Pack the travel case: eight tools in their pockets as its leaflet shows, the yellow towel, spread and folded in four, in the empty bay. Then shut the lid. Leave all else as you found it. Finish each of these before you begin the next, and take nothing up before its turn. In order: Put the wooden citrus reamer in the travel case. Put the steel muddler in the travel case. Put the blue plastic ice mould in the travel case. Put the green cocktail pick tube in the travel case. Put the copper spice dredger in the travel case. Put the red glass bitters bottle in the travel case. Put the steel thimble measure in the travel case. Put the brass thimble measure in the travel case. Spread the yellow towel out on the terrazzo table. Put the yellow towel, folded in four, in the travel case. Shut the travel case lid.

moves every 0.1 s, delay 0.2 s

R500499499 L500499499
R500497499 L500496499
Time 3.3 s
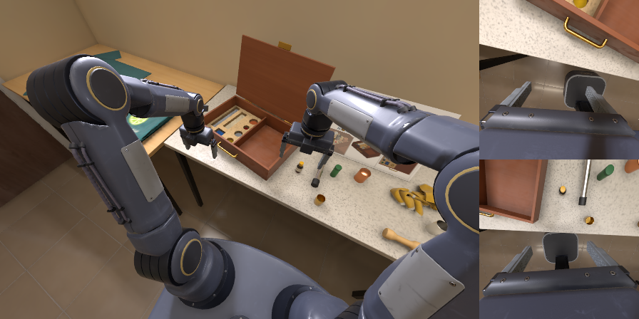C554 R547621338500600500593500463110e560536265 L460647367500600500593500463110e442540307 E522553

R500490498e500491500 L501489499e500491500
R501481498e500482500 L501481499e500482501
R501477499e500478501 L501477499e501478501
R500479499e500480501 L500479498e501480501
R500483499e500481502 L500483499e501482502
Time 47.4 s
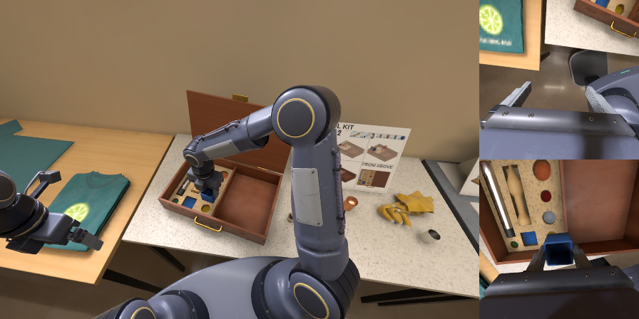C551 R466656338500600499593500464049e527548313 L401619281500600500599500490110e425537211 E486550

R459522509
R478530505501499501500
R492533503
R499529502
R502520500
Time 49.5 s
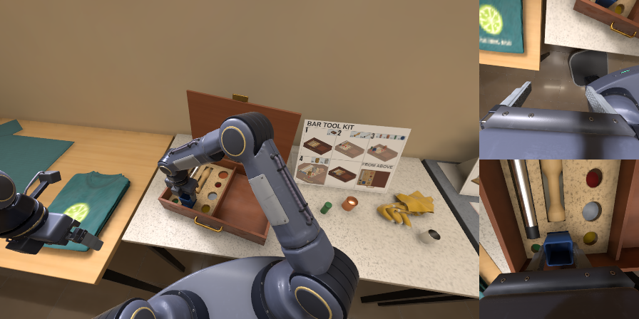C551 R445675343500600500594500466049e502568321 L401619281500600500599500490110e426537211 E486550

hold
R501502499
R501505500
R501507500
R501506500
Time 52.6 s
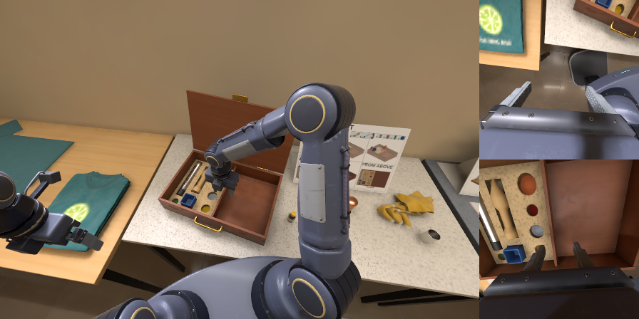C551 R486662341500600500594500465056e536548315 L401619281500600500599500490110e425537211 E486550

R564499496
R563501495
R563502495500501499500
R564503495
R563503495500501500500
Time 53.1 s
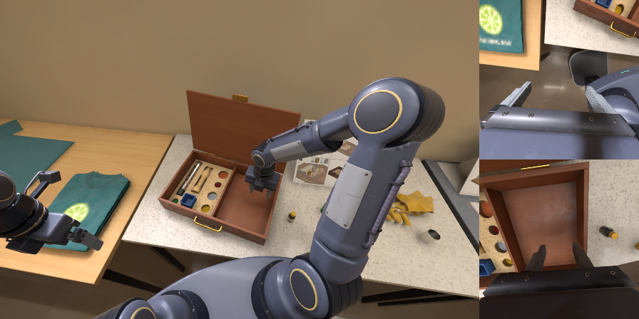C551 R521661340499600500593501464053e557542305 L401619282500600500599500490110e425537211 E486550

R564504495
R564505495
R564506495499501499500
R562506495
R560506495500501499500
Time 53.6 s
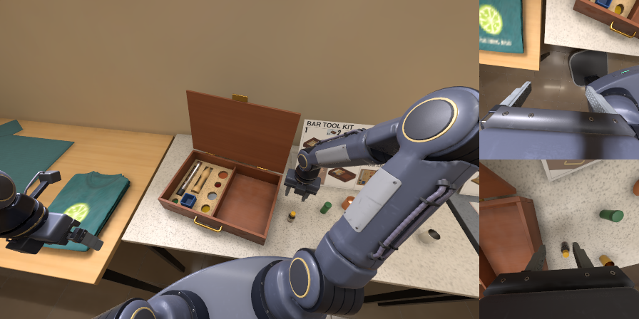C551 R559664338499600500593501463053e572542294 L400619282500600500599500490110e425537211 E486550

R553505495
R540504496
R528503497
R515501498
R505500499
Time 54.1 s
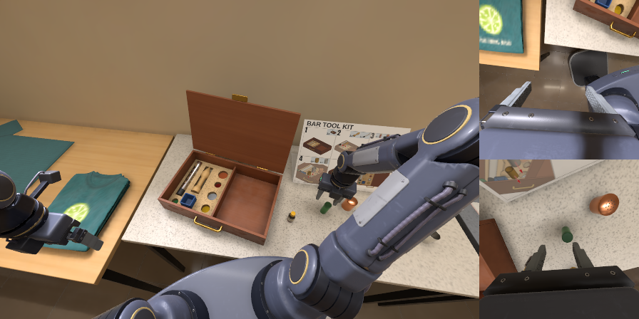C550 R584667336500600500592500461053e577544293 L400619282500600500599500490110e425537211 E486550

hold
hold
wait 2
R498499500
hold
hold
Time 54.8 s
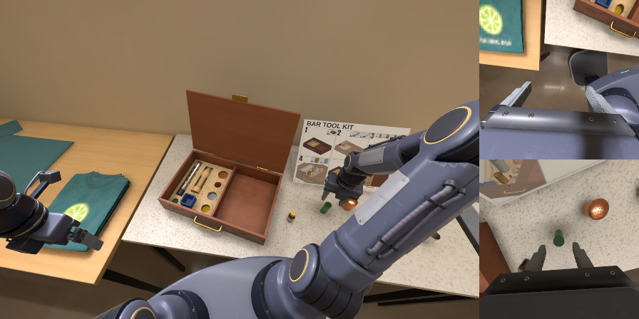C551 R588667336500600500592500461053e578544293 L400619282500600500599500490110e425537211 E486550

hold
R500508499
R500516499
R500522499
R499525500501501500500
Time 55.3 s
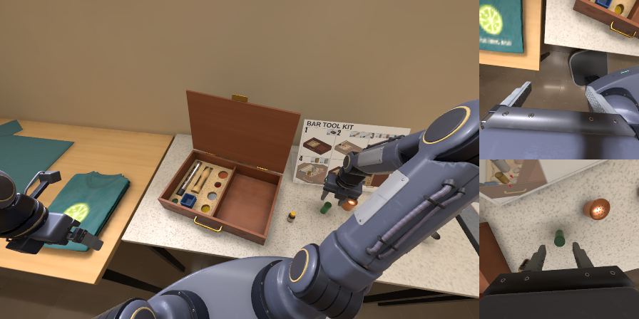C550 R588670336500600500592500461053e579546296 L400619282500600500599500490110e425537211 E486550

R500522500
R500517499500500500466
R500509499
R500503499
hold
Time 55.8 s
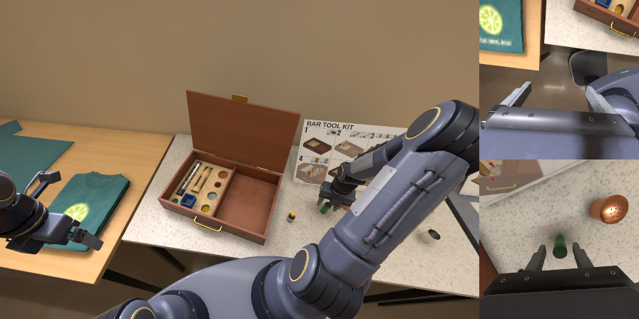C551 R588681336500600500592500461053e582552303 L400619281500600500599500490110e425537211 E486550

hold
hold
hold
hold
R500497499500500500492
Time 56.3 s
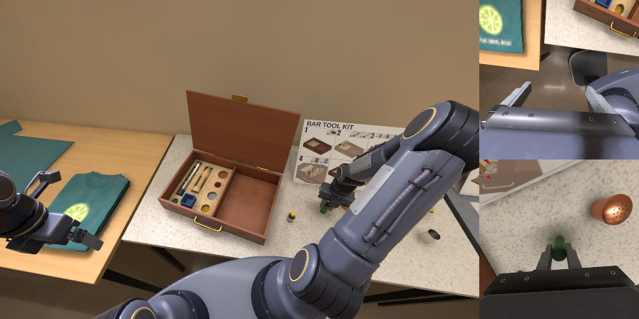C551 R588682336500600500592500461026e582552304 L400619282500600500599500490110e425537211 E486550

R499487499e501493488
R495476499e497487481
R483468499e487481478
R467465500
R452466500
R444471500500499501500
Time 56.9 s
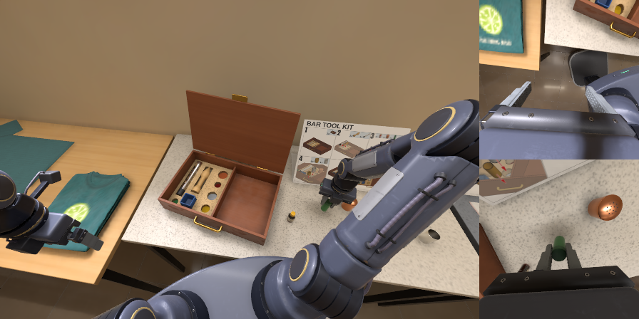C551 R583671336500600500592500461026e577544294 L400619282500600500599500490110e425537211 E486550

R441475500
R438477500
R438479501
R438481501500499500500
R437484502
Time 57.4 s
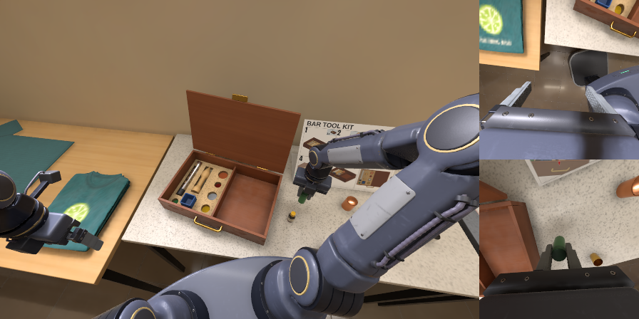C550 R552656336500600500592500462026e569538288 L401619282500600500599500490110e425537211 E486550

R435486502
R436490502500499501500
R436493502
R435495502
R435497503e467510529
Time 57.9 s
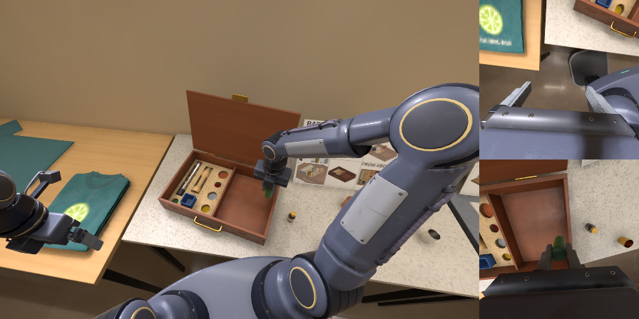C551 R521649337501600500593500463026e561538295 L401619282500600500599500490110e425537211 E486550

R436499503500499501500
R436501503
R434502504
R436504504500499500500
R435505505
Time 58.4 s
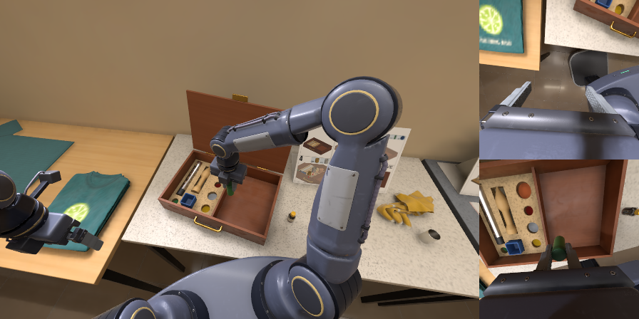C551 R486648339500600500593500464026e542544309 L401619281500600500599500490110e425537211 E486550

R436506505
R437506505501499501500
R437508505e452531509
R442514506
R451520506
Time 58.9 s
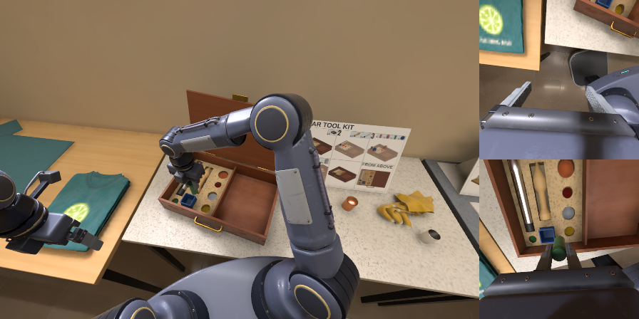C551 R447652342501600500594499466026e510559318 L401619281500600500599500490110e426537211 E486550

R467528504
R485533502
R497531501
R501525500
R502514500
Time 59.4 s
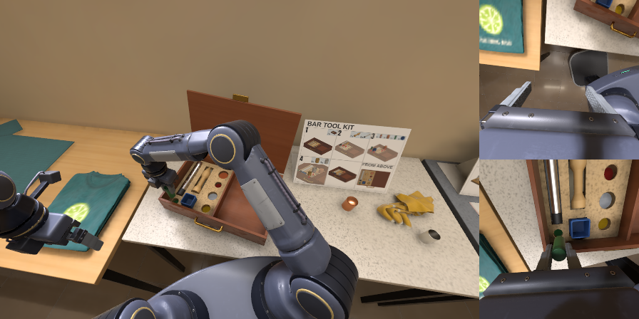C551 R429664343501600500594499465026e496572319 L401619281500600500599500490110e426537211 E486550

hold
hold
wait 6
R502499499
R503499499
hold
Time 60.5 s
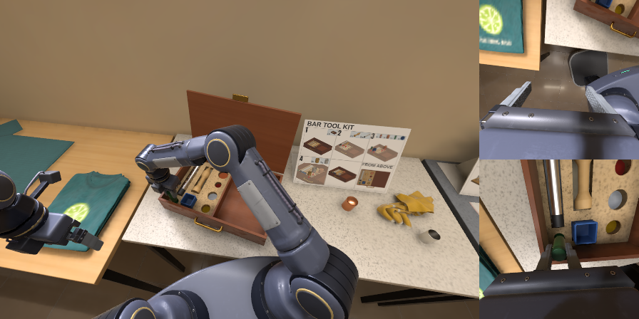C551 R429671344500600500594500466026e494576320 L401619281500600500599500490110e426537211 E486550

hold
hold
R500503499
R500507498
R500508498
R501507498
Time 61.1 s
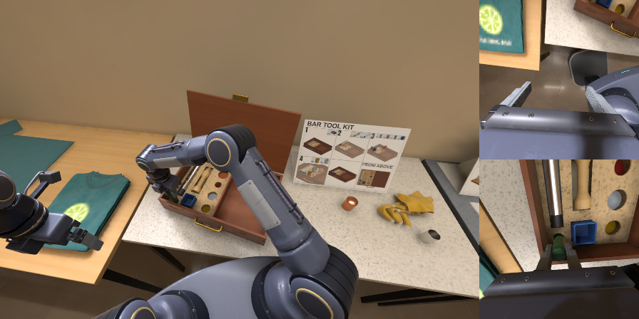C551 R429672344500600500594500466026e494576320 L401619281500600500599500490110e426537211 E486550

R501507499
R501507499
hold
hold
hold
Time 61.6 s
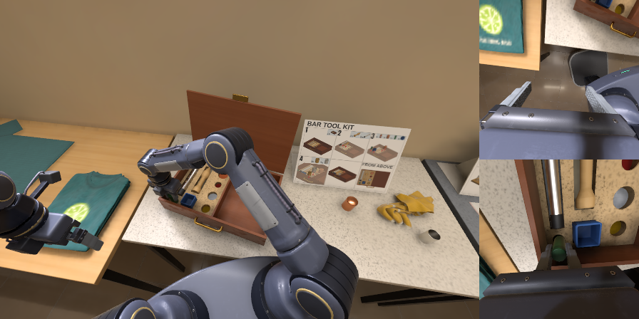C551 R429676343500600501594500466026e493578320 L401619281500600500599500490110e426537211 E486550

R502504499
R502508498499500500510
R502507498499500500507
hold
hold
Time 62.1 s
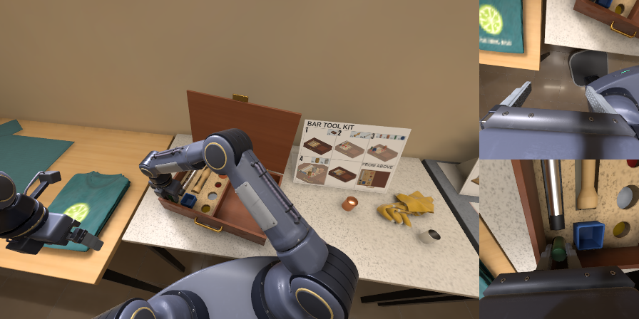C551 R429679343500600500594500466026e492579321 L401619281500600500599500490110e426537210 E486550

R501497500
R501488500
R504477500
R516471499
R531472499500500500507e529472502
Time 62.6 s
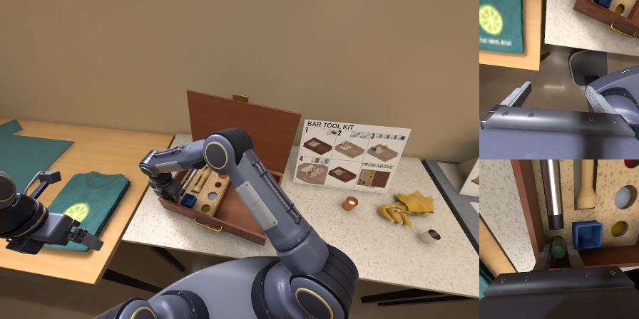C551 R429676343500600500594500466033e493578321 L401619281500600500599500490110e426537210 E486550

R548480499e539469504
R558490498500500500511e542471503
R564494498e545472501
R564496498500500499504
R563496498
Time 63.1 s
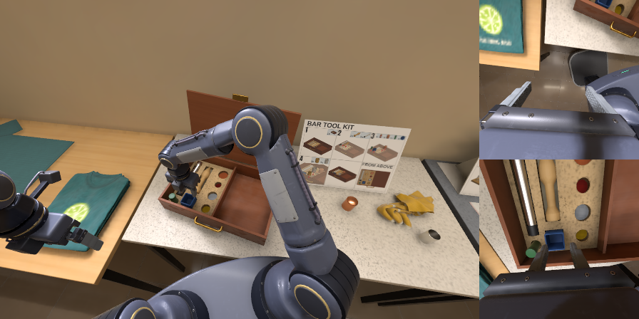C551 R451666343499600500594501466044e509563321 L401619281500600500599500490110e426537211 E486550

R565496498499501500504
R564496498
R563496499500501499504
R564496499e544487488
R563496498500500500504
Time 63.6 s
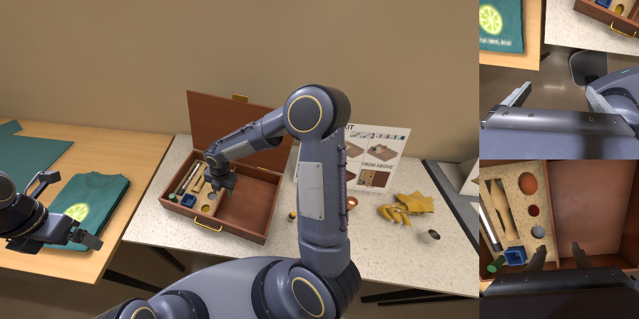C551 R485664342499600500594500465056e533551318 L401619281500600500599500490110e425537211 E486550

R564497499
R562498499499501499505
R563498499
R563498499500501500503
R562499499
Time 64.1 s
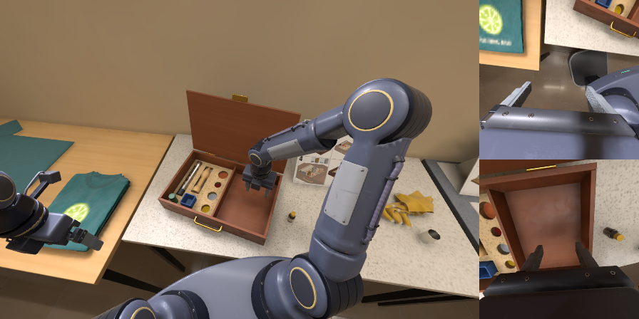C551 R523662342500600499593500464065e559544307 L401619281500600500599500490110e425537211 E486550

R563500499
R564501499500500499503
R563501500
R563502500
R562503499500501500500
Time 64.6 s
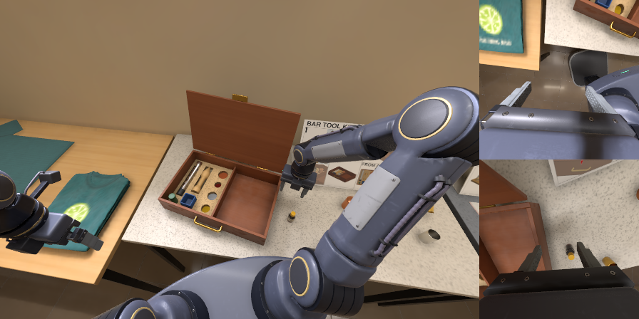C551 R553663343500600500593500463071e570543298 L401619282500600500599500490110e425537211 E486550

R563504498
R564504499
R564505498500500499500
R562505498e520512500
R557505498
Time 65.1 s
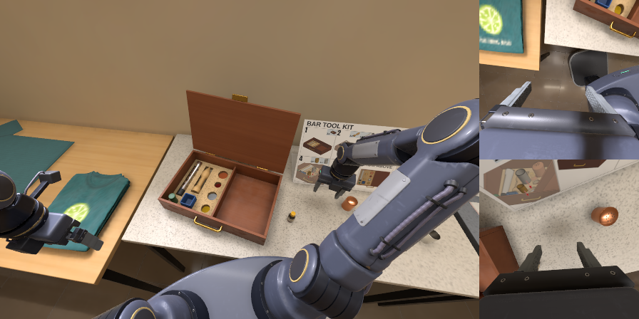C551 R587665343499600500593501462071e579545294 L400619282500600500599500490110e425537211 E486550

R552504498
R538503499500501499500
R526502499
R514500499
hold
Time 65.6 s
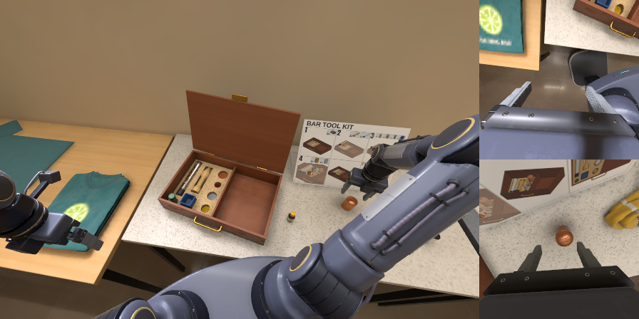C551 R613667342500600499592500461071e588551295 L400619282500600500599500490110e425537211 E486550

hold
hold
hold
hold
R498500499
hold
